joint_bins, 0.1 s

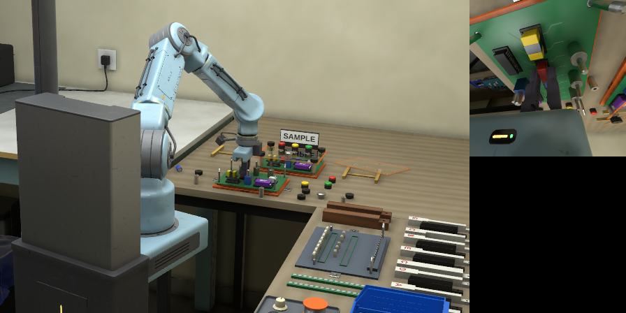R joints -30 56 -41 97 34 54 28, 603 33 36, 1 0 -100, 97 24 0, 11. Torso joints 578. Base. Camera -1339 -1069 775, 82 48 -30, 52 -86 4

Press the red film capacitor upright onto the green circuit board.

128 128 128 128 128 128 128 0 128 128 128 128
